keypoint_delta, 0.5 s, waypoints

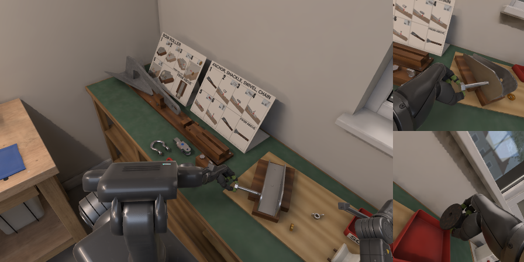R 654 800 435, 52 84 15, 65 -50 58, 29, tips 14 16 124, 15 74 125, 6 45 63, -10 43 56, -22 42 51. L 160 856 597, 71 65 -29, -37 -1 -93, 9, tips 15 -30 124, 15 -64 126, 7 -45 63, -10 -43 56, -22 -42 51. Base. Camera 941, 1 69 73, 100 -1 0

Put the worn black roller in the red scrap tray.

R500562499508494512488509496t502521496i503479495m500499500r500499500l500500500 L500500500503499509496499492t502485496i502514496m500500500r500500500l500500500 B500500500
